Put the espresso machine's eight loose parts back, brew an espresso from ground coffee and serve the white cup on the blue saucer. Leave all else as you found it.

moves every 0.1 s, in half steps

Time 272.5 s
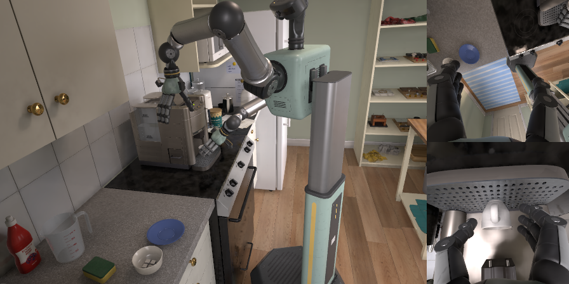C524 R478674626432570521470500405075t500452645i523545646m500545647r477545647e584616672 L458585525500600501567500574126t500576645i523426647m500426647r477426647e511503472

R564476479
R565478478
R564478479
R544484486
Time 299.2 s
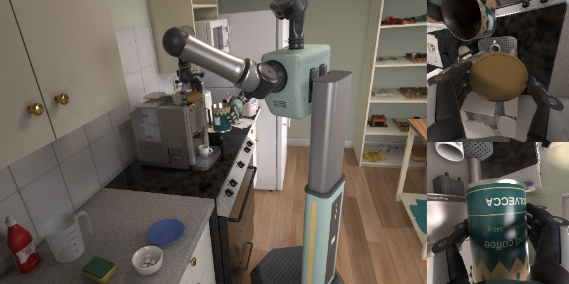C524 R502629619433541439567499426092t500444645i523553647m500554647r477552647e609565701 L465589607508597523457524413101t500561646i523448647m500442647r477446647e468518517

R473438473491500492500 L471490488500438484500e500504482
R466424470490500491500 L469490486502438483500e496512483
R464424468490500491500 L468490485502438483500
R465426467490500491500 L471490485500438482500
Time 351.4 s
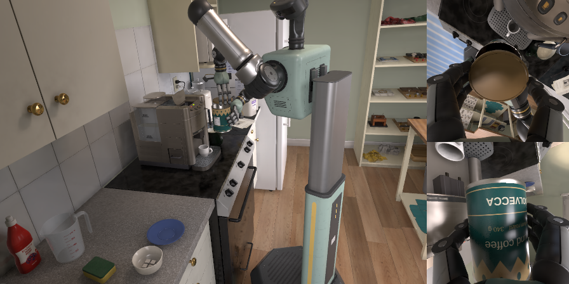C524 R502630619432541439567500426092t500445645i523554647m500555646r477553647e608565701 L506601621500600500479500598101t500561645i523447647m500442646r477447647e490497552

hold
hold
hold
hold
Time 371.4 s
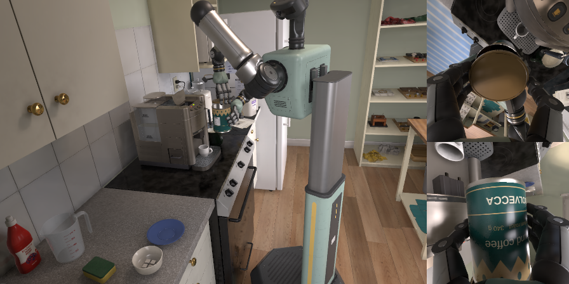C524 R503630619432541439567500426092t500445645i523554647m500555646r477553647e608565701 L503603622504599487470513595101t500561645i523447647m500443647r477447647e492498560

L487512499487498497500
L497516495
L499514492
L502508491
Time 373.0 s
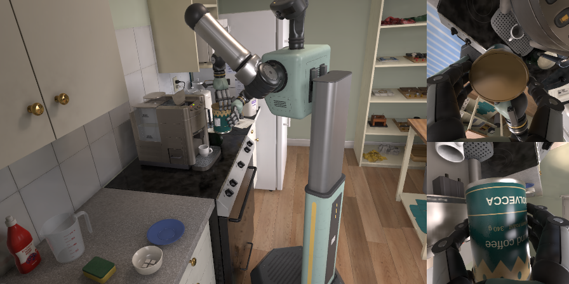C524 R503631618432541439567501426092t500445645i523554647m500555646r477553647e608565701 L502609619499600500469499595101t500562645i523447647m500443647r477448647e486500553

hold
L500506497
L501506496
hold
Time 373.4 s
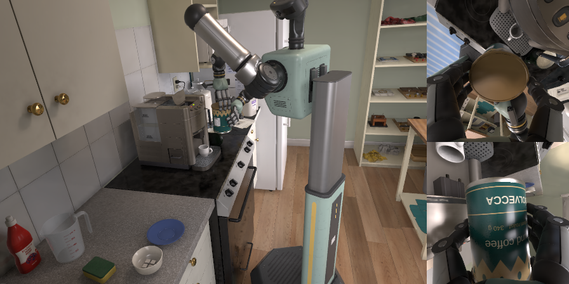C524 R503631619432541439567500426092t500445645i523554647m500555646r477553647e608565701 L502609619499600501469499595101t500561645i523447647m500443647r477447647e486501553

L502504494
L501496496
L501488496
L503480497
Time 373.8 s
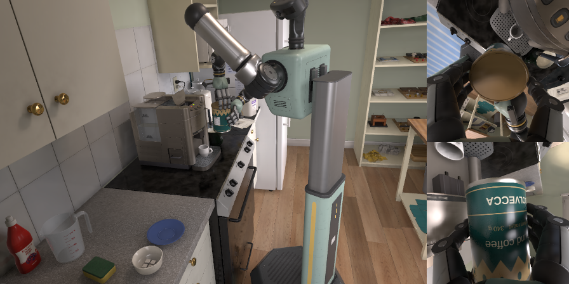C524 R502629619432540439567500426092t500445645i523554647m500555646r477553647e608565701 L502607619499600501469499595101t500561645i523447647m500443647r477447647e486500552

L503476497e512488495
L504474498
L507476501500502500500
L519484506499508499500
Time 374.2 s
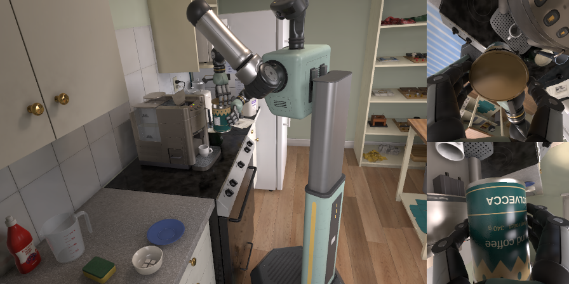C524 R503630619432541439567500426092t500445645i523554647m500555646r477553647e608565701 L503602620500600501471499596101t500561645i523447647m500443647r477447647e488497550

L528492511497514497500
L522496509
L509498502
hold
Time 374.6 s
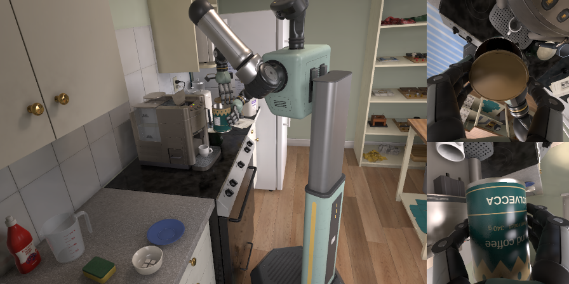C524 R503630619432541439567500426092t500445645i523554647m500555646r477553647e608565701 L507601622500600499476501597101t500561645i523447647m500443647r477447647e490497553

hold
hold
hold
L492502501490500496500
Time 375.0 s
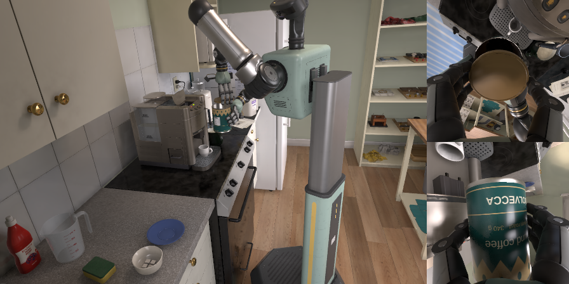C524 R503630619432541439567500426092t500445645i523554647m500555646r477553647e608565701 L506601621501600499476502597101t500561645i523447647m500443647r477447647e490497553

L482506503480500496500
L479510503474500496500
L480510504477500496500
L489512501486500498500
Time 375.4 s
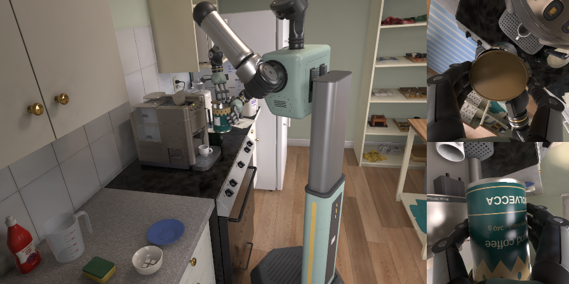C524 R503630619432541439567500426092t500445645i523554647m500555646r477553647e608565701 L502604623505598482476519595101t500561645i523447647m500443647r477447647e494499563

L498514496
L502512491
L502508491
L502504489
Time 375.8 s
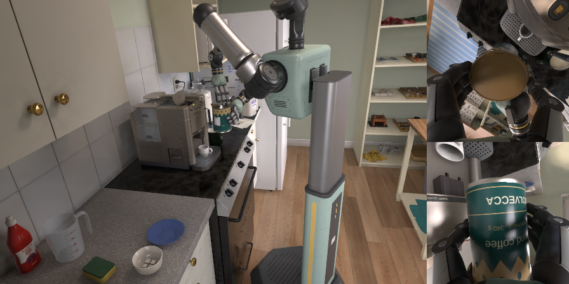C524 R503630619432541439567500426092t500445645i523554647m500555646r477553647e608565701 L502606621504598481476520595101t500561645i523447647m500443647r477447647e494500565

L503502487
L503498484
L503498481503500500500
L505502483509500502500
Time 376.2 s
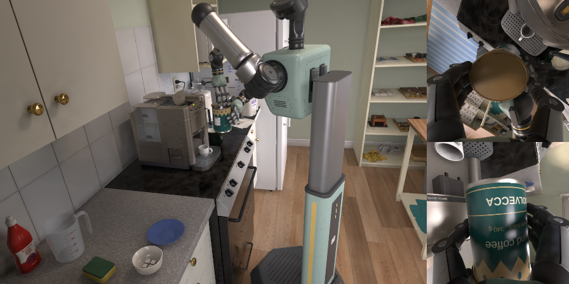C524 R503630619432541439567500426092t500445645i523554646m500555646r477553647e608565701 L502607619504598483477518596101t500562645i523447647m500443647r477448647e492500563

L505506486516500503500
L503508487517500505500i500515500r500515500
L502508489517500505500
L501508493516500503500
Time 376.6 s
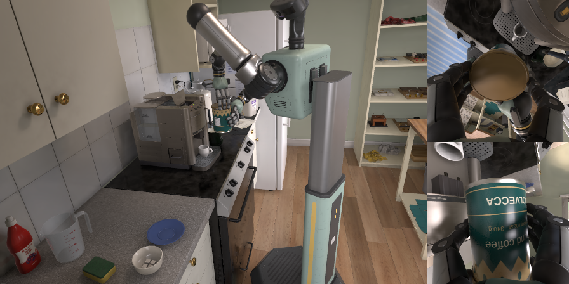C524 R503630618432541439567501426092t500445645i523554646m500555646r477553647e608565701 L502608618501600496476504597101t500562645i523447647m500443647r477448647e488500556

L501506496513500503500
L501506501
L502506504
Le502500507
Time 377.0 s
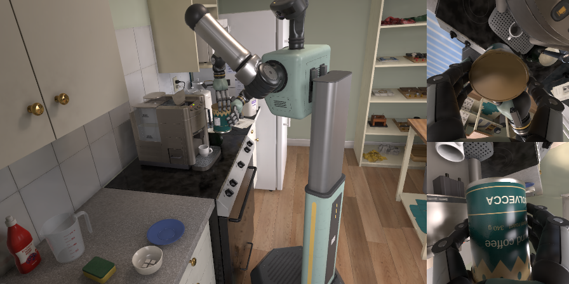C524 R503630619432541439567500426092t500445645i523554647m500555646r477553647e608565701 L502609619499600500476500597101t500561645i523447647m500443647r477447647e486501554

hold
L501500496500500500500
hold
Lt500473501i500511500m500516501r500512500
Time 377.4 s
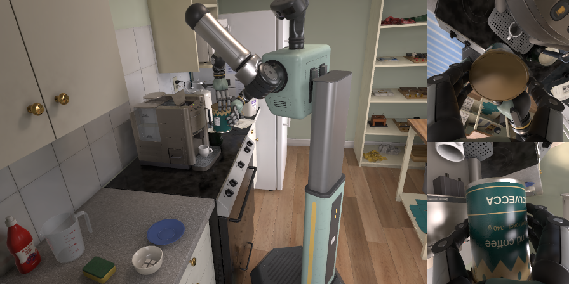C524 R503630619432541439567500426092t500445645i523554647m500555646r477553647e608565701 L502609619499600500477500597101t500561645i523447647m500443647r477447647e486500554

L501502496t500491501i500504500m500506500r500504500
Lt500501500i500499500m500499500r500499500
hold
Lr500499500
Lt500500501i500499500m500499500
Lt500502500i500497500m500497500r500497500
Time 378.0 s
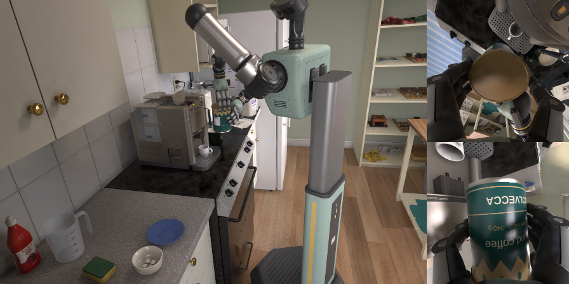C524 R503630619432541439567500426092t500445645i523554647m500555646r477553647e608565701 L502609619499600500476500597106t500564645i523445647m500441646r477446647e486500554

Lt500503500i500492500m500495500r500493500
Lt500501500i500493500
Lt500499500i500496500m500499500
Lt500498500m500501500r500498500
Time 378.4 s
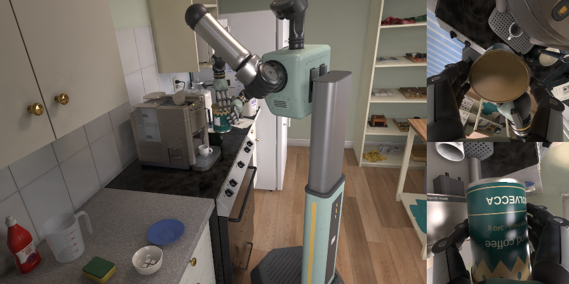C524 R503630619432541439567500426092t500445645i523554647m500555646r477553647e608565701 L502610619499600500476500597112t500566645i523438647m500437647r477439647e486501554

Lt500498500
hold
L501488499t500499500
L501476499t500499500
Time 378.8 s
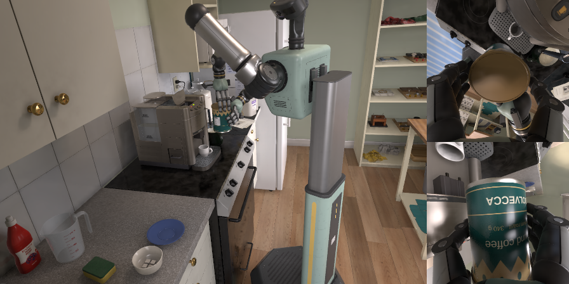C524 R503630619432541439567500426092t500445645i523554647m500555646r477553647e608565701 L502609619499600500476500597109t500564645i523438647m500438646r477438647e487500554

L501470499
L501472499500502500500
L501482499
hold
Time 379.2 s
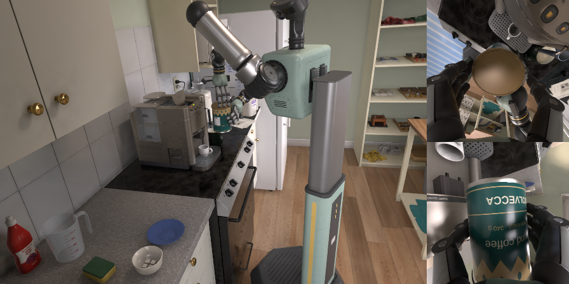C524 R503630619432541439567500426092t500445645i523554647m500555646r477553647e608565701 L502604620499600500477500597108t500564645i523438647m500438646r477438647e488498552

hold
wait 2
Lt500498500i500501500m500502500r500501500
Lt500495500i500505500m500506500r500505500
Lt500492500i500508500m500509500r500508500
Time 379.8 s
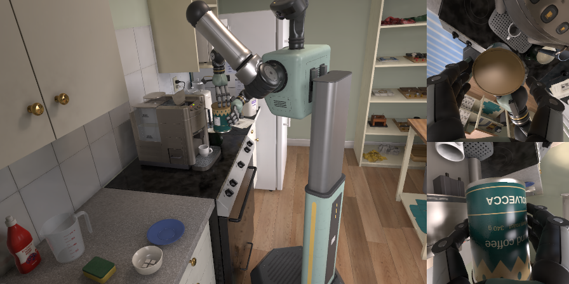C524 R503630619432541439567500426092t500445645i523554647m500555646r477553647e608565701 L502604620499600500477500597104t500562645i523440647m500440646r477440647e488498552

Lt500490500i500510500m500510500r500510500
Lt500491500i500511500m500511500r500511500
Lt500493500i500510500m500505500r500510500
Lt500494500i500505500m500505500r500505500
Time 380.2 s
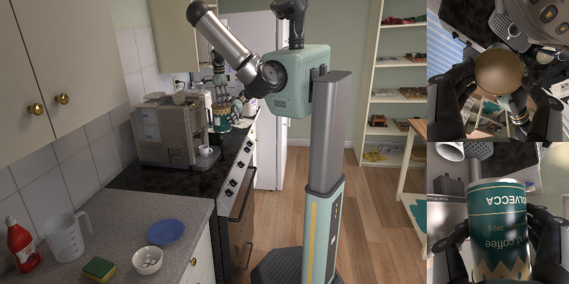C524 R503630619432541439567500426092t500445645i523554647m500555646r477553647e608565701 L502604620499600500477500597083t500553645i523453647m500452646r477453647e488498552

Lt500493500i500504500m500505500r500504500
Lt500500501m500504500
Lt500488500i500509499m500509500r500509499
Lt500475498i500515499m500515499r500515499
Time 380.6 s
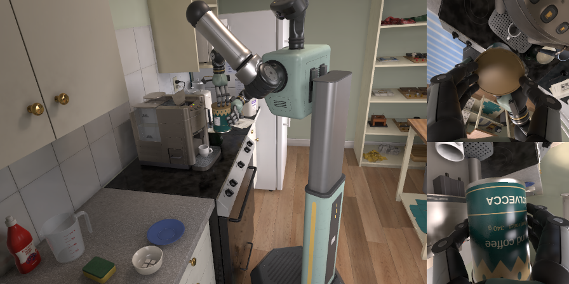C524 R503630619432541439567500426092t500445645i523554647m500555646r477553647e608565701 L502604620499600500477500597070t500546645i523460646m500459646r477460646e488498552

Lt500472496i500514499m500514499r500514499
L501500496t500502499i500494500m500494500r500494500
Lm500489501r500489501
Lt500509500i500489501
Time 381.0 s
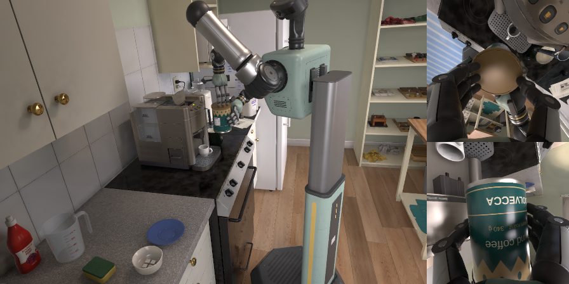C524 R503630619432541439567501426092t500445645i523554646m500555646r477553647e608565701 L502604620499600500477500597068t500545645i523459646m500459647r477459647e488498552

Lt500505500
Lt500503500
hold
hold
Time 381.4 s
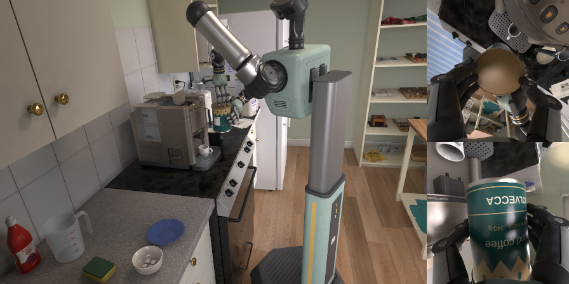C524 R503630619432541439567500426092t500445645i523554647m500555646r477553647e608565701 L502604620499600500477500597074t500548645i523456647m500456647r477457647e488498552

hold
Lt500498500
L501504496
L501508496e503500508
L501510499e503502508
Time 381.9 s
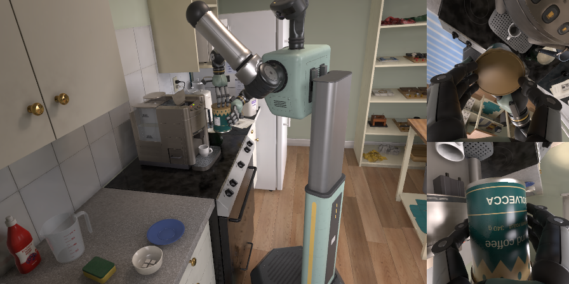C524 R503630619432541439567500426092t500445645i523554646m500555646r477553647e608565701 L502605619499600500477500597073t500547645i523456647m500456647r477457647e488498552

L501510499
L503512497t500499500
L501512496
L501516496i500501500
